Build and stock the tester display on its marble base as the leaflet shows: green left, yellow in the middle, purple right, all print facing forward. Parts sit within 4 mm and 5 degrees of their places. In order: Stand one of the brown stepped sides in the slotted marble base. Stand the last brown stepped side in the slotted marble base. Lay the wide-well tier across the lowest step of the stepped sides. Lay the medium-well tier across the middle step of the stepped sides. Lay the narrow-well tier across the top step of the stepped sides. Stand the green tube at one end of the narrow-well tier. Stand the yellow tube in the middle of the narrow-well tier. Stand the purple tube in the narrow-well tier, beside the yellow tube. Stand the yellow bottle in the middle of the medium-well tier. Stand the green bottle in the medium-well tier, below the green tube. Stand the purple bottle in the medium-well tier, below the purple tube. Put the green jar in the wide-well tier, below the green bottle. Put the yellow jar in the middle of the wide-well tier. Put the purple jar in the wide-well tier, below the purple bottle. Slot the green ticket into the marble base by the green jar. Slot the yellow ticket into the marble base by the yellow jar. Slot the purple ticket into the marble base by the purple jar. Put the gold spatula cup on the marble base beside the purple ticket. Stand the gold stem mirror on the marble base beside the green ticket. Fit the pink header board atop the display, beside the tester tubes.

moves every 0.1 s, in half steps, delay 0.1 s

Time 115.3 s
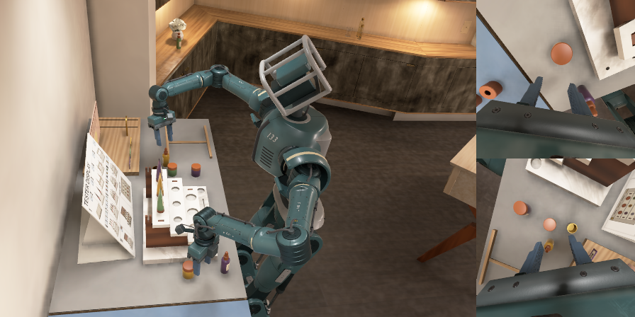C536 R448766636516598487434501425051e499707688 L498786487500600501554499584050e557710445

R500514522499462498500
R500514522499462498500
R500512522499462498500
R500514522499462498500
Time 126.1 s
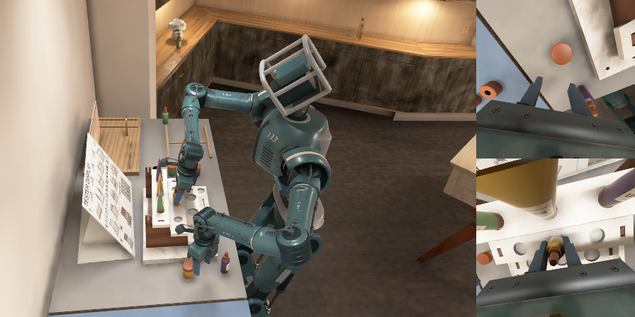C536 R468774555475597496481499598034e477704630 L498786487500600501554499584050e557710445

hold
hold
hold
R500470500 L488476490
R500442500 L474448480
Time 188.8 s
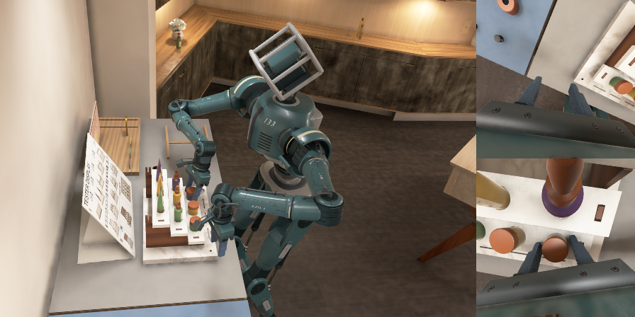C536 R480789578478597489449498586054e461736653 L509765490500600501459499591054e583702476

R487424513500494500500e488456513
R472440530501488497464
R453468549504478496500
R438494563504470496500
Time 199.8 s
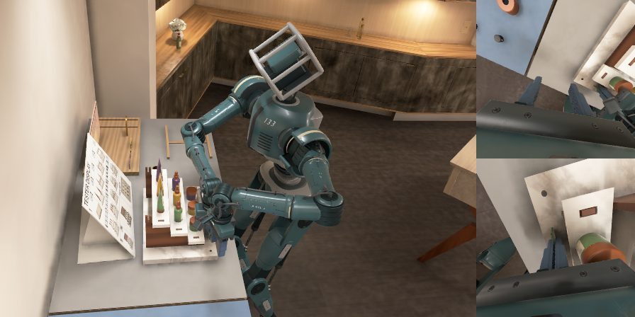C536 R500799539499600501401499484002e478735609 L509765490500600500459499591054e583702476

R500502500500500500508
hold
hold
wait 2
R500468500
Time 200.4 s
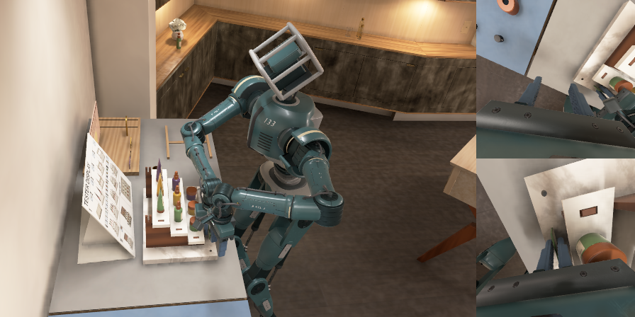C536 R500799539499600501401499484010e478735609 L509765490500600501459499591054e583702476

R500436500
R500414500
R500414500
R498438501
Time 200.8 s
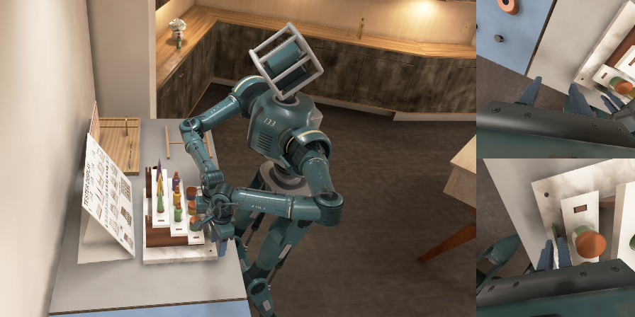C536 R500787539499600501401499484010e476730609 L509765490500600501459499591054e583702476

R497468508500500500508
R485474537
R473468570e454484559
R461478591e447490581
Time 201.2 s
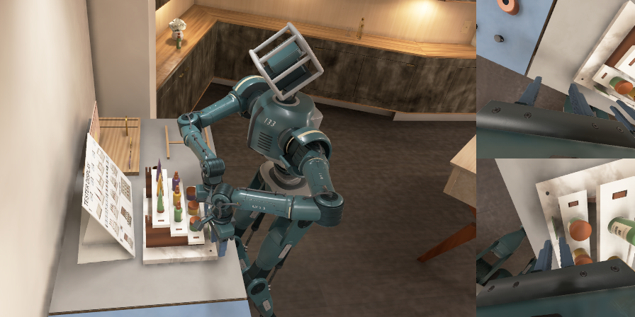C536 R499777542498600501401499484018e473726612 L509765490500600501459499591054e583702476

R456496599e449502595
R450506601e456506603
R448508600
R444508598
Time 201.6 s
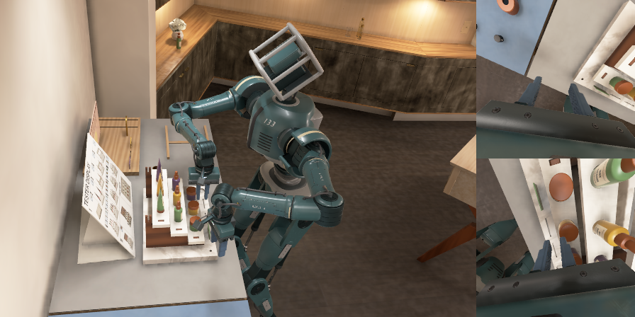C536 R490775563499600500401499484018e462725631 L509765490500600501459499591054e583702476

R441508597
R440506595502500499500
R438506594
R434506592
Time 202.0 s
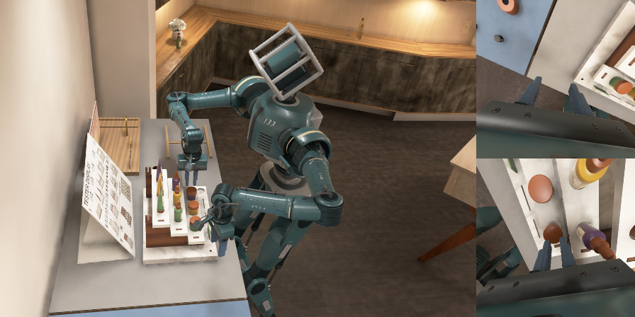C536 R478776583499600501401500484018e458726655 L509765490500600501459499591054e583702476

R432506591502500499500e510484600
R432504586
R429504585
R429506585
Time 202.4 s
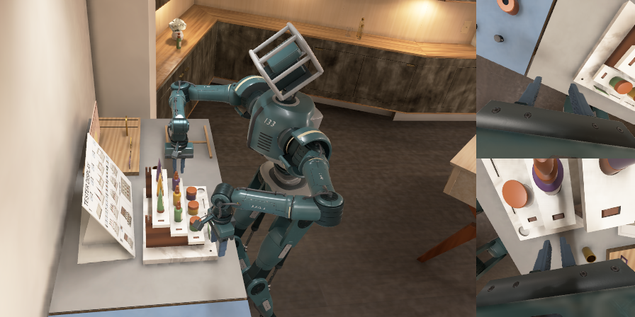C536 R464777603500600501401501484018e460724677 L509765490500600501459499591054e583702476

R427506586
R426506584
R426504584
R426504584500498500500
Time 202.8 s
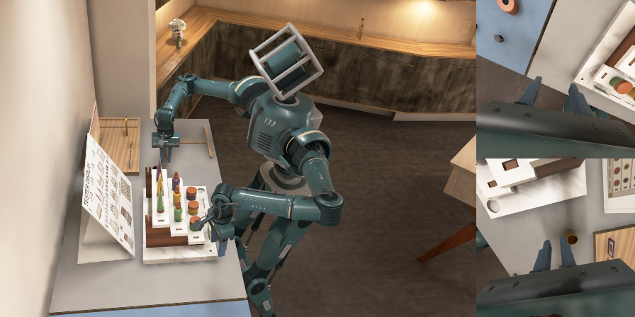C536 R448778621501600501401501484018e466722693 L509765490500600501459499591054e583702476

R425506583
R425506583e521490532
R426508584e514486522
R426510584
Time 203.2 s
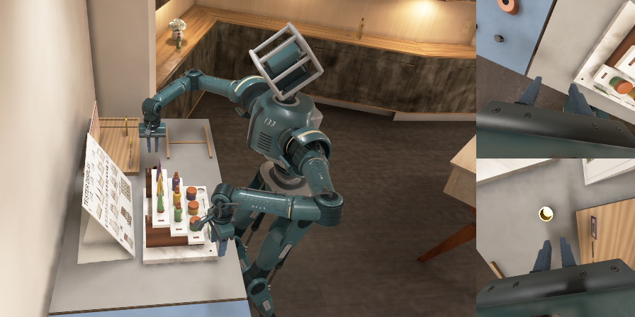C536 R433780639502600501402502483018e471720702 L509765490500600501459499591054e583702476

R428514583
R429516585
R431518584
R431520584502500499500
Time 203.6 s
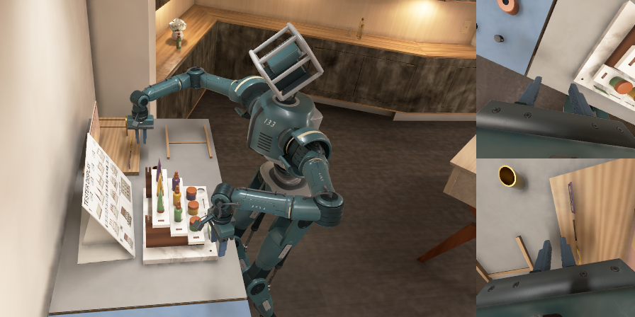C536 R417782658502600501402502483018e473720705 L509765490500600500459499591054e583703476

R434526583
R454536559
R474540533
R488528513
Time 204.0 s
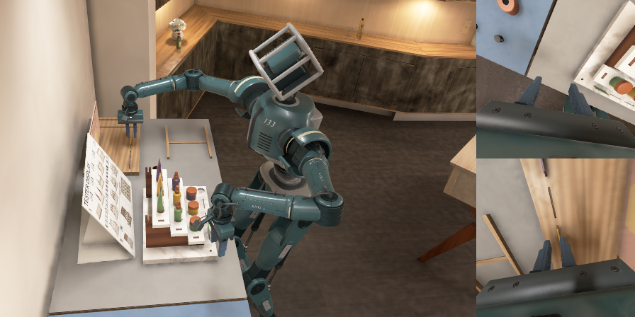C536 R405788674503600501402503483018e471722702 L509765490500600500459499591054e583703476

hold
R499500498501500502500
hold
R500504500
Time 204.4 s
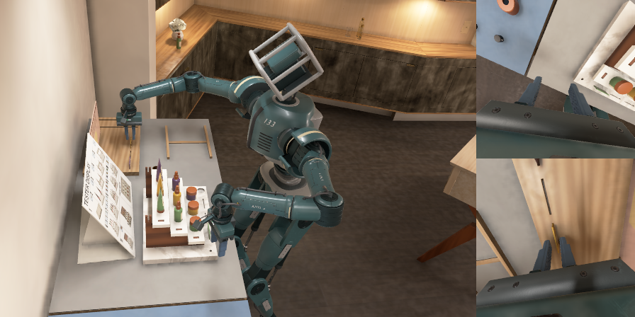C536 R403791676502600502402503483018e471723701 L509765490500600501459499591054e583703476

R500518500
R501532502500502500500
R500534500
R502528499
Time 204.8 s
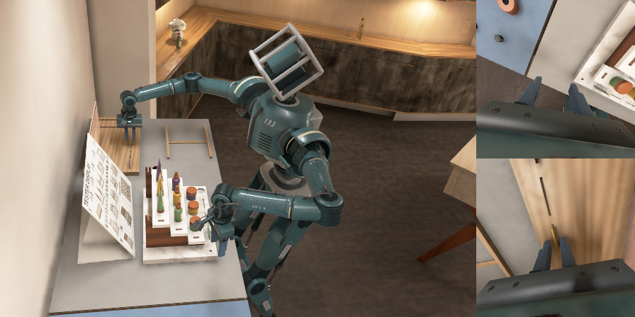C536 R403795676502600502401503483018e471724700 L509765490500600501459499591054e583703476

R502516499
hold
R498500501
R500500500500500500482
R500500500
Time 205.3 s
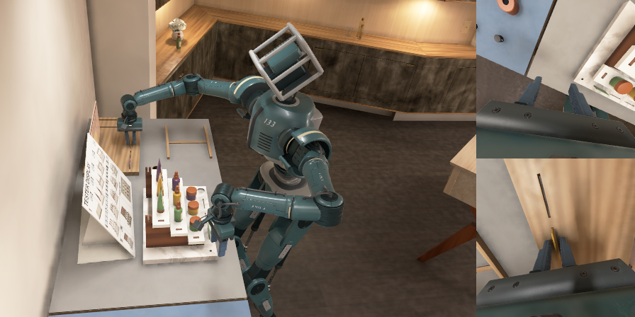C536 R403799676502600502401503484018e471726700 L509765490500600501459499591054e583703476

hold
hold
hold
hold
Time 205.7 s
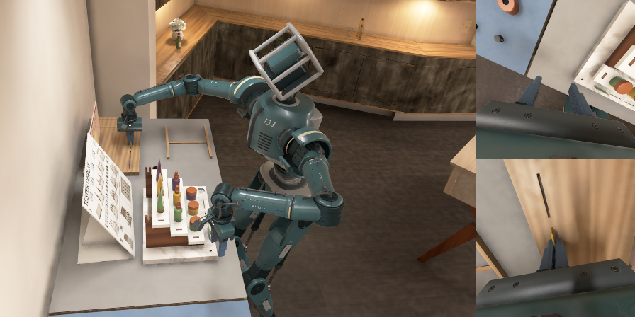C536 R403799676502600502401503484002e471726700 L509765490500600501459499591054e583703476

R500484500
R499468498e500482504
R499460498
R500466500
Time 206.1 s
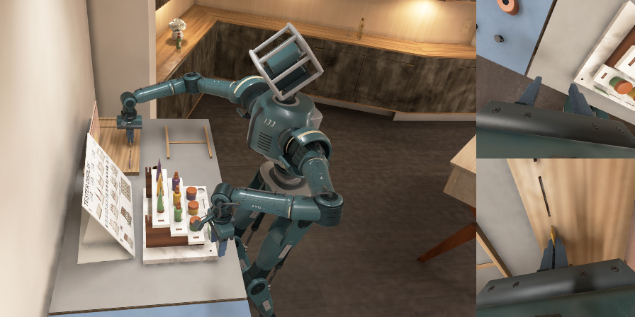C536 R403794676502600502401503484002e471724700 L509765490500600501459499591054e583702476

R500480500
R500492500
hold
hold
R516488478
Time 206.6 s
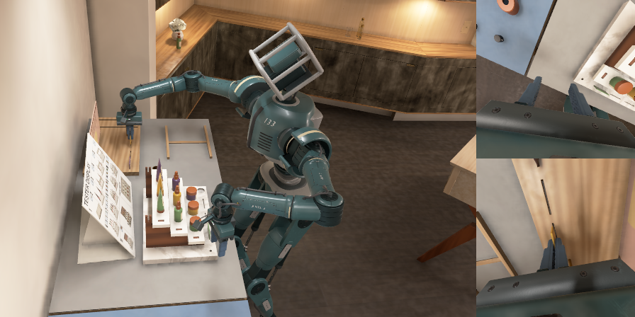C536 R403791676502600502401503484002e471722701 L509765490500600501459499591054e583702476

R536476455498500501500
R554472434497500504500
R566474422495500503500
R571478415495500503500
